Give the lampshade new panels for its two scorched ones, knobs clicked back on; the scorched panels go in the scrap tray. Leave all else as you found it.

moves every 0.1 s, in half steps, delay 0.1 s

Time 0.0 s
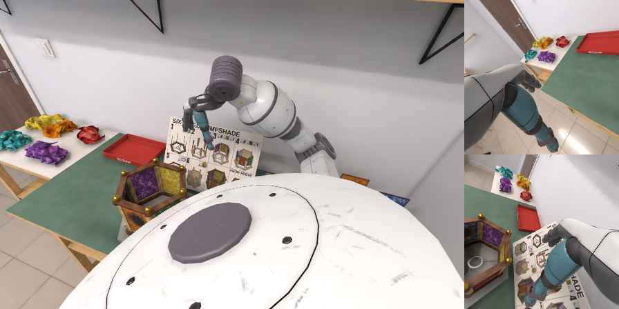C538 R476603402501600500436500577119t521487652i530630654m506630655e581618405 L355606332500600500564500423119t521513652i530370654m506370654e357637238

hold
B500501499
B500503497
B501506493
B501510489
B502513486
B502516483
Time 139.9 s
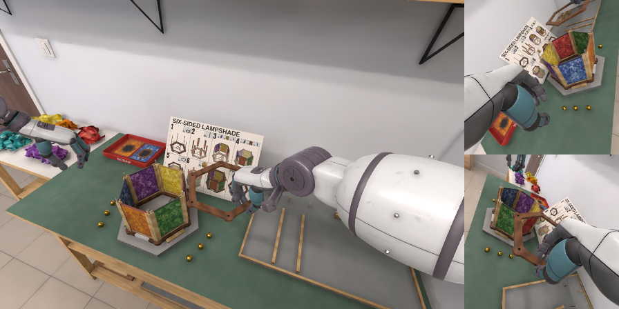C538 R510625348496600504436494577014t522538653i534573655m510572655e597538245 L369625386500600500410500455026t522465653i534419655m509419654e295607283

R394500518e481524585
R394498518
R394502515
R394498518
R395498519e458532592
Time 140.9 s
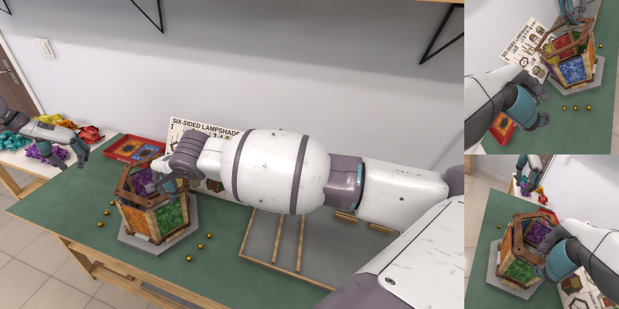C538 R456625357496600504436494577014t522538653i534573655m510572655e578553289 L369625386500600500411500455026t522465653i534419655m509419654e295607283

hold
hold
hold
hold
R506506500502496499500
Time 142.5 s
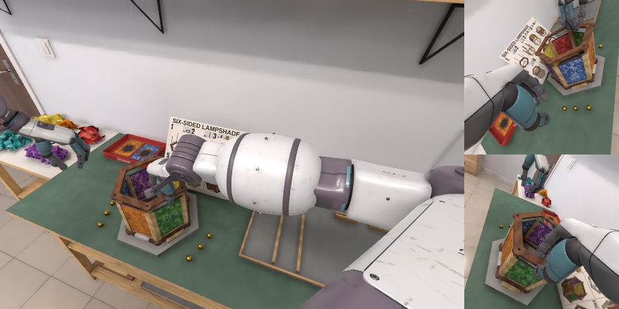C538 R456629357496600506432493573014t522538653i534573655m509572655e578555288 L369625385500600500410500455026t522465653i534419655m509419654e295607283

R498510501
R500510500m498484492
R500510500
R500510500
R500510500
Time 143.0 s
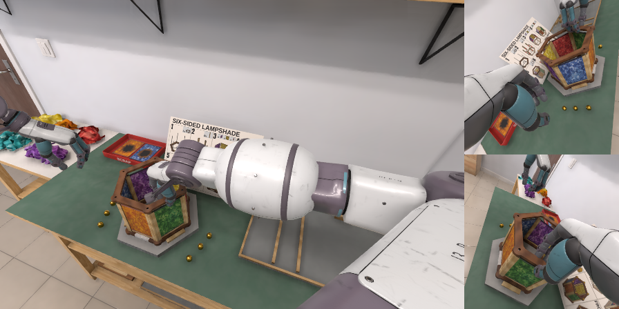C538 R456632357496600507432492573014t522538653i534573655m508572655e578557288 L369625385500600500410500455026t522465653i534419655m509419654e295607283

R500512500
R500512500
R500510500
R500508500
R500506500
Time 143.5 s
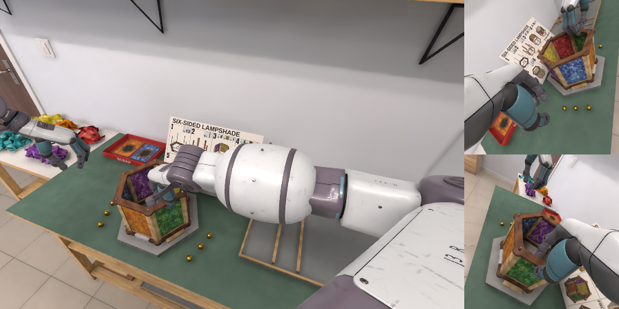C538 R456635357496600507432492573014t522538653i534573655m508572655e578558288 L369625385500600500411500455026t522465653i534419655m509419654e295607283

R500500500
hold
hold
hold
hold
hold
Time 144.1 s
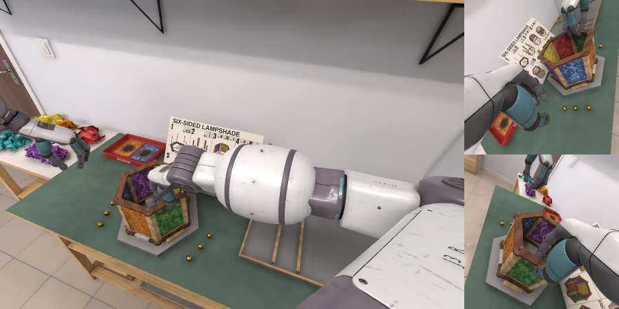C538 R456635357496600507432492573014t522538653i534573655m508572655e578558288 L369625385500600500410500455026t522465653i534419655m509419654e295607283

Rt501524493i498489496m500485492
R501502502t500511497i499495498m500493496
R501504502t500500499i501500500m499500500
Rt500499500i500501500m499501500
R500504500i500501500
Rm500501500
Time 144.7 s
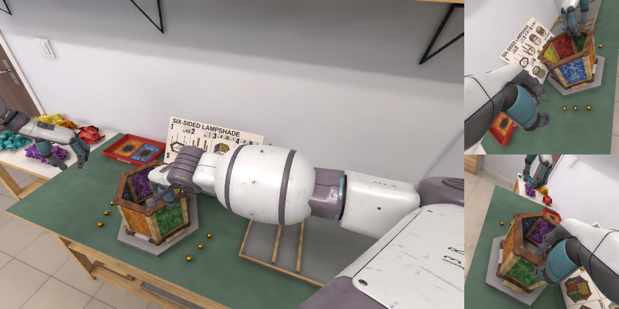C538 R456636357496600507432492573018t522535653i534574655m508573655e578559288 L369625385500600500411500455026t522465653i534419655m509419654e295607283

Rt500499500i500502500m500501500
Rt500496500i500506500m500506500
R500496500499500498500t500492500i500511500m501512500
R500476500t500491500i500511500m501513500
R500456500500500500500t500495500
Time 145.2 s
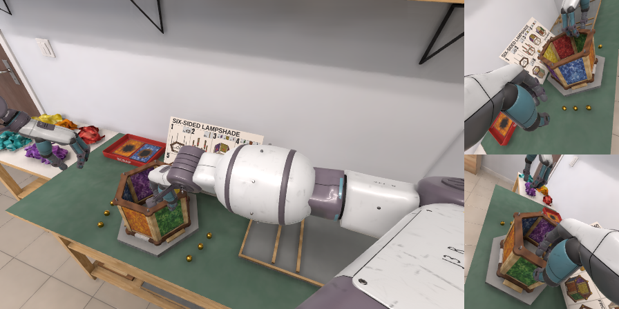C538 R456634357497600506432493573035t521528653i534584655m508584655e578558288 L369625385500600500410500455026t522465653i534419655m509419654e295607283

R500448500t500499500
R500456497t500502500
R500472500
hold
hold
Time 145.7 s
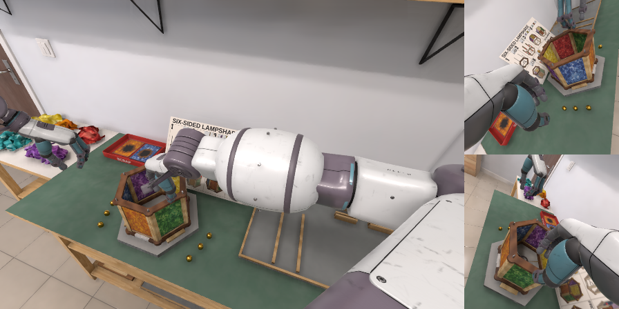C538 R456625357497600507432493573039t521528653i534587655m508588655e579554288 L369625385500600500411500455026t522465653i534419655m509419654e295607283

hold
Li500499500
Lt499505502i499492502m500504497
Lt499519503i497478503m498519483
Lt499535501i494467501m499528460
Lt501539498i492462497m500522452
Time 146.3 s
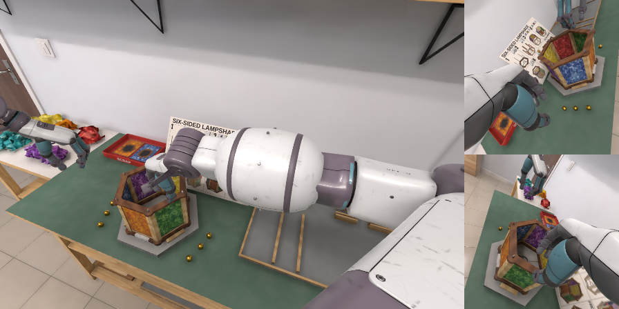C538 R456625357497600507432493573039t522528653i534587655m508588655e579554288 L369625385500600500411500455038t521477656i532404658m507432644e295607283

Li493473496m501509462
Lt501517496i494486496m501501481
Lt500507498i496496498
Lm500499495
hold
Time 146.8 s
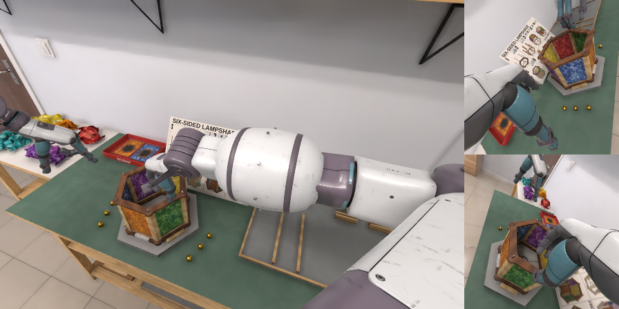C538 R456625357497600507432493573039t522528653i534587655m508588655e579554288 L369625385500600500411500455082t522513652i522374654m508447597e295607283

Lm500499497
Rt500496500i499505501m500496497
Rt499484502i496518503m499480485
Rt499470501i494528501m499468462
Rt501467499i493534497m500473451
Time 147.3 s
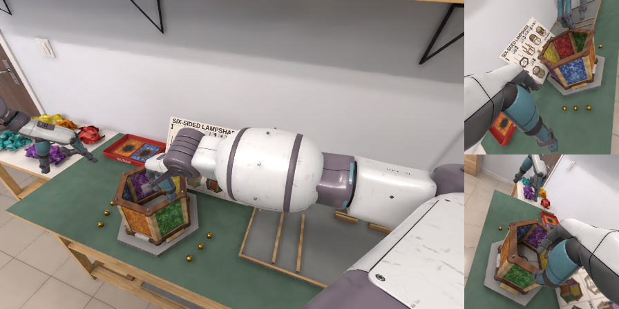C538 R456625357497600507432493573047t521519655i532599657m508575645e579554288 L369625385500600500411500455083t521514652i522374654m508446593e295607283

Rt501476498i493521497m501487457
Rt501485497i494514497m501497479
Ri496505498m501498492
Rt500496499m500500496
hold
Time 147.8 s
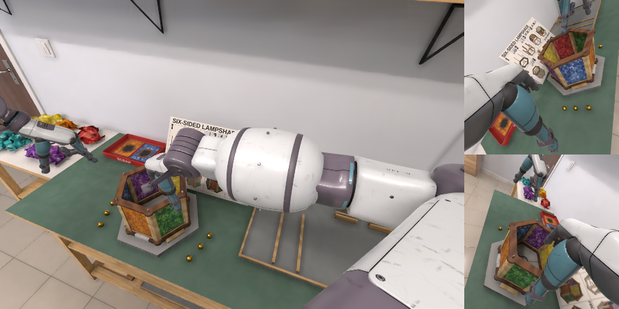C538 R456625357497600507432493573082t522487652i522627654m509553596e579554288 L369625385500600500411500455083t521514652i522374654m508446593e295607283

hold
hold
R504486499500502500500t500503501i499496501 L503486497t500492502i500504501
R513474494500506500500t500506502i500493501 L506474492500498500500t500489502i500507501
R534480484500514500500t500509501i500491500 L515480474502494499500t500487501i500509500
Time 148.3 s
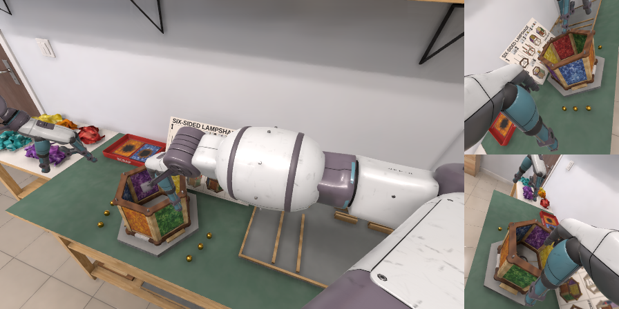C538 R457622357497600507434493574078t522489653i522620655m508554593e580552287 L369623385500600500411500455074t522507653i522381656m508446593e294606284

R556498473497524500500t500511500i500492499e529492448 L527496455503488497500t500489500i500507499
R569506467497530500500t500511500e535494436 L540508436502484496500t500491499
R576510466498534501500t499510500i499495499e534496429 L546516428502484496500t500491500i500505499
R576528466498534501500t500510500i500493500e529502427 L544540435502486496500t500491499i499507499
R572544470497532500500t500510499i500490496 L536560450503488497500t500490495i499510496
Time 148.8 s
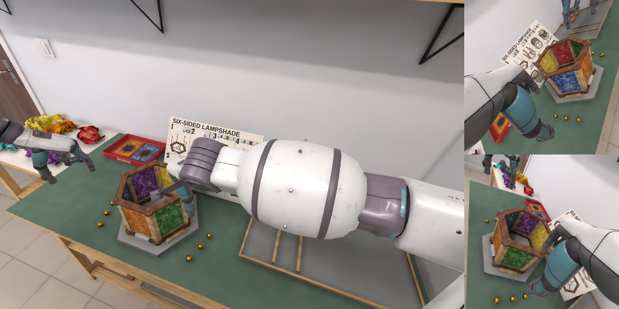C538 R475624348497600506457494590056t521505653i521609655m508554593e589551269 L380626369503600502418504443052t522492653i522391655m508446593e294612270

R554566480499526498500t500510494i501489490 L525576468502492499500t501489487i500510490
R536588487499518498500t501510487i502490485 L517590483502494499500t502489483i502510486
R516598497499510498500t502510483i503491485 L510594494t502493486i503509485
R503600503500504500500i502491490e485542510 L507592499500500500500t501493492i502509490
R495602504t501506492i501491496e482544516 L506592500t501492496i502509495
